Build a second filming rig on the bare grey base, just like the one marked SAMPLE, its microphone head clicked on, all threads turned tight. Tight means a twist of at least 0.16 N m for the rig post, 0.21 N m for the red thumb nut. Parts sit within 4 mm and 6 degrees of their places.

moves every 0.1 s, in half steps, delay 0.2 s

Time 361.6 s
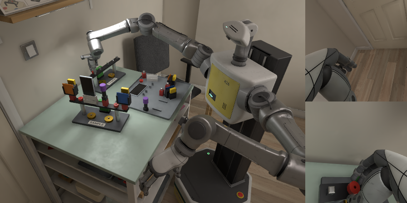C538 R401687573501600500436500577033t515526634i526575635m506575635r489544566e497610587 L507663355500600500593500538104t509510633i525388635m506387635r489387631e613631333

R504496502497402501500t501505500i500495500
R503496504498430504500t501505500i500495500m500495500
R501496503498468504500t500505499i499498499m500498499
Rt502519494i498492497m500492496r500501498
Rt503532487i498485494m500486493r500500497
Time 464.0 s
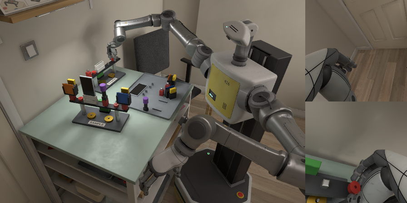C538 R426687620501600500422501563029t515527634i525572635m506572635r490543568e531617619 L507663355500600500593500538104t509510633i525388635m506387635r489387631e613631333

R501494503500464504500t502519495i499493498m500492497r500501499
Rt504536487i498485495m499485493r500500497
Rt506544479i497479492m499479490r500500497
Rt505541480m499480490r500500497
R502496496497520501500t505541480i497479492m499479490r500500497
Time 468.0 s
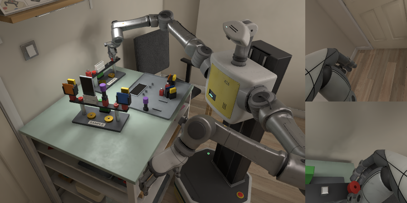C538 R426687621501600500436500577028t515530633i526572635m506575635r490545563e528616617 L507663355500600500593500538104t509510633i525388635m506387635r489387631e613631333

R502494501498428504500t500501500i500499500m501500500
R502494501500462504500t502518495i499491497m500492497r500501499
Rt504535487i498483494m499485493r500500497
Rt504537484i497480493m499482492r500500497
R501494498499502502500t504536484i497482493r500500497
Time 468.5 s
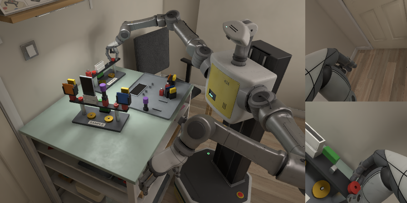C538 R426688621501600501403501526021t516532633i525568635m507570635r490544571e535617621 L507663355500600500593500538104t509510633i525388635m506387635r489387631e613631333

R502494501499500502500t504536484i497481493m500482492r500500497
R503494499500518500500t504535484i497482493r500500497
R503496499500554500500t503534486i497483494m499483493r500500497
R501496498500582500500t502529489i497485495m499486494r500501497
R501494498500600500500t502525491i498487496m500487495r500501497e441488466
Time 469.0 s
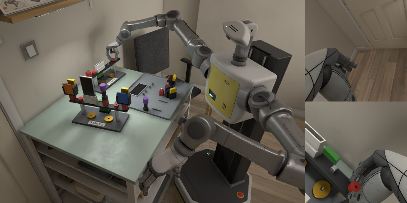C538 R426688620501600500407501536019t516534633i526567635m507569635r490543565e533617620 L507663355500600500593500538104t509510633i525388635m506387635r489387631e613631333

R502496501503610499500t501518495i498490497m500491497r500500498
R502494501503614499500t500506499i499497499m500497499r500499501
R503496499503606499500t500501500i499500500m499500500
R504496497503566499500t500501499i500501500m500501500r500500502
R505496498501516498500t500501499i500501500
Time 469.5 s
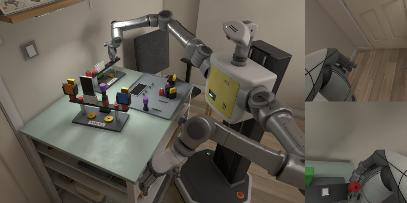C538 R426688621499600499474501597021t515532634i526568635m506570635r490543563e515615609 L507664355500600500593500538104t509510633i525388635m506387635r489387631e613631333

R504496500501458498500t500500499m500501499
R504496500501412498500t500498499i500502499m500503499
R505496498500392500500t499496500i500505500m500505500r500500502
R505498498499390502500t499497501i499498500m501499501r500500507
R504498497499396502500
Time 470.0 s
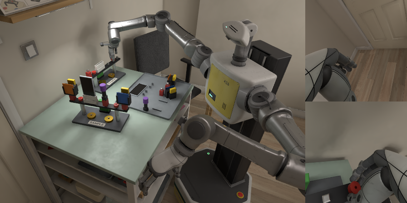C538 R426688621501600500453500588026t515530633i526570635m506573634r490544565e524616615 L507663355500600500593500538104t509510633i525388635m506387635r489387631e613631333

R501498498499404502500t500499501m501496500
R500496500499428502500t500501500i500499500m500499500
R502494501498464504500t502518495i499491497m500492497r500500499
R503496499498488504500t504536487i498483494m499484493r500500497
R503496499499498502500t504538484i497481493m499482492
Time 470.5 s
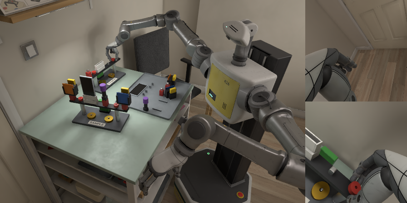C538 R426688620501600501404501528026t515528634i525569636m507571635r490544571e534617621 L507663355500600500593500538104t509510633i525388635m506387635r489387631e613631333

Rt504536484i497482493r500500497
R502496501t504537483i497481493m499482492r500500497
R503498499500518500500t504537483i497482493r500500497
R503498499500554500500t503533486i497484494m499484493r500500497
R502498501500582500500t502526490i497487496m500487495r500500497
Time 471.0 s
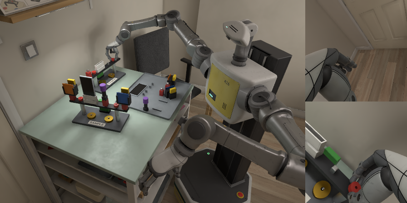C538 R426688620500600500404500528018t516533633i526566635m506569634r490544567e534617621 L507663355500600500593500538104t509510633i525388635m506387635r489387631e613631333

R502498501500600500500t501518494i498491497m500491496r500501497e441488466
R504496502503608499500t500512497i499494498m500494498
R504496502504614497500t500504499i500497499m499497499r500500501
R504498500502608496500t500501500i500499500m499499500r500499502
R505498498501566498500t500501500i499500500m500501500
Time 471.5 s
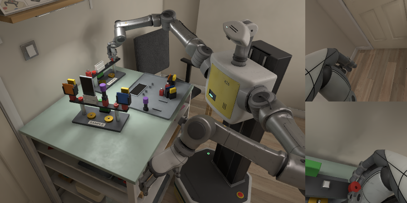C538 R426687621499600499455501589020t516532634i526567635m506570635r490545562e519615612 L507664355500600500593500538104t509510633i525388635m506387635r489387631e613631333

R505498498503514499500t500500499i499500500
R504498500503456499500i500500499m500501499
R504498500500412500500t500498499i500502499m500503499
R505496498500392500500t499496500i500506499m500505500r500500502
R504496497500388500500t499497501i500502500m501500501r500500507
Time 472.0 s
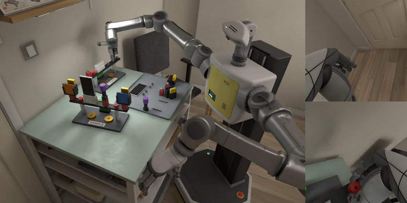C538 R426688621500600500472500596024t515530633i526569635m506571634r490544564e520615612 L507664355500600500593500538104t509510633i525388635m506387635r489387631e613631333

R502498496497394501500t499497501i500502501m501497501
R502498496496402503500i500502501
R502494501500426504500
R501492503500464504500t502518496i499492498m500493497r500500499
Rt504535488i498482495m499485494r500500497
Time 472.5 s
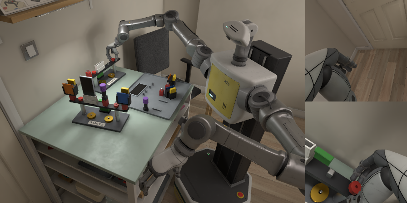C538 R426688621502600500405501531031t515526634i526574636m507572635r490544571e534618621 L507663355500600500593500538104t509510633i525388635m506387635r489387631e613631333

Rt505543480i497477492m499480491
Rt505540481i497482493m499481491r500500497
R502496496499518502500t505541480i497481493m499479490r500500497
R502496496500554500500t505540481r500500497
R501496498500582500500t504537483i497482494m499481492r500500497
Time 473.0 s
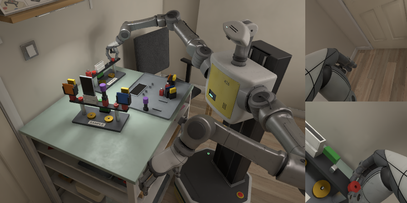C538 R426688621501600500404501528018t516534633i526568634m507569634r490544568e534618621 L507663355500600500593500538104t509510633i525388635m506387635r489387631e613631333

R499496497502600501500t503532486i496484495m499483493r500500497e440486465
R501496498503610499500t502523491i497489496m499488495
R501496498503614499500t500508498i500496499m500496499r500500501
R501496498503606499500t500501500i501500500m500500499r500500502
R503496499503566499500t500500499
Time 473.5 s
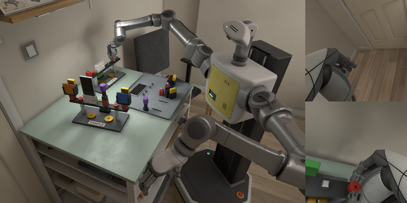C538 R426688621500600498465501594020t516533633i526568635m507569635r490544564e519615612 L507664355500600500593500538104t509510633i525388635m506387635r489387631e613631333

R503498499503516499500t500500499i500501499m500500499
R504496500501458498500m500501500
R504496500501414498500t500499500i500503500m500503500
R504496500500392500500t500497500i500504500m500504500
R503498499499388502500t499496501i499502501m500500501r500500506
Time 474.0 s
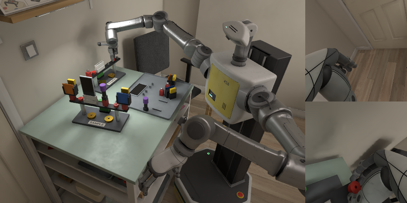C538 R426688621501600500472501596024t515531633i527570634m507571634r490544565e519615612 L507664355500600500593500538104t509510633i525388635m506387635r489387631e613631333

R504498497499396502500i499498501m500497501
R504498497499404502500
R502496501498428504500i500495500m500495500
R501494503498464504500t501517496i499493498m500492497r500500499
Rt504534488i498486495m499485493r500500497
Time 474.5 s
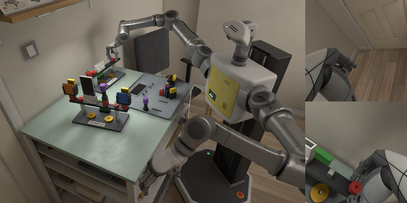C538 R426688620501600501406501535028t515527634i526570636m507572636r490544571e534617621 L507663355500600500593500538104t509510633i525388635m506387635r489387631e613631333

Rt505543479i497480491m499480489
Rt505540481r500500497
Rt505541481i496479492m499479490r500500497
R502494496500518500500t504538483i496481493m498480491r500500497
R502496496500554500500t503534485i497483494m499482492r500500497
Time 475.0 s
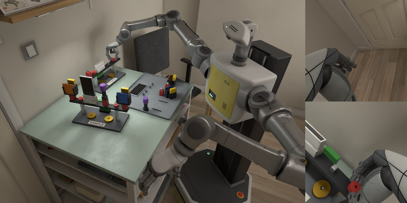C538 R426688621500600500404500526018t516533633i526567634m507568634r490544567e535618621 L507663355500600500593500538104t509510633i525388635m506387635r489387631e613631333

R501496498500582500500t502528489i498486495m500486494r500501497
R501496498502600501500t501522492i498489496m501489495r500501497
R501496498502610501500t501515496i498492498m499492497r500500498e421488452
R501496498503614499500t500505499i500497499m500497499r500499501
R501494498504606497500t500500499i501500500m500499500
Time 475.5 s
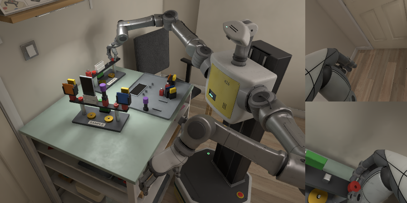C538 R426688621500600499437501578019t516533633i526568635m507569635r490545563e524616615 L507663355500600500593500538104t509510633i525388635m506387635r489387631e613631333

R504496497503566499500t500500499m500500499r500500502
R504496497503518499500i500501500m500500499
R504496500501458498500t500499500i499501500m500500499
R504496500500414500500t500498500i499503500m500502500
R504496500500392500500t499495500i499505499m500505500r500500502
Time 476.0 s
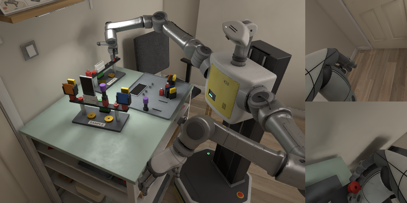C538 R426688621500600500488500599023t515531633i527569635m507571635r490544564e515616609 L507664355500600500593500538104t509510633i525388635m506387635r489387631e613631333

R504498500500390500500t499497501i500498500m500501500r500499507
R504498497499396502500t500506499i499496499m500496499
R504498497499404502500t502525493i498487497m499486496r500500501
R502496501498428504500t500500501i500502501m500499501r500500501
R501494503498464504500t499503500i500498500m500497500
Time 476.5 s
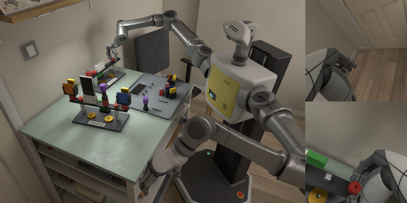C538 R426688620501600501413501548023t515531633i525569635m507571635r490543571e533617620 L507663355500600500593500538104t509510633i525388635m506387635r489387631e613631333

Rt502522493i499490497m500490496r500501499
Rt505539482i497481493m499482491r500500497
Rt504535484i498485494m500485492
Rt504536483i498484494m500485493r500500497
R503496499500518500500t501519494i499492498m500492497r500501499
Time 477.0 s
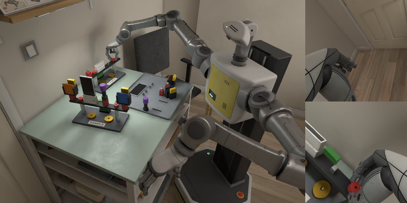C538 R426688620500600500403500526018t516533633i525567635m506568634r490543568e535617621 L507664355500600500593500538104t509510633i525388635m506387635r489387631e613631333

R501498498500550500500t500499500i499500500m499500500r500500501
R501496498500554500500i499500500r500500502
R500496500500530500500t500499500i499500500m500500499
R503498499500492500500t500500499i500501500m500501500
R505498498500454500500t500500499m500501500
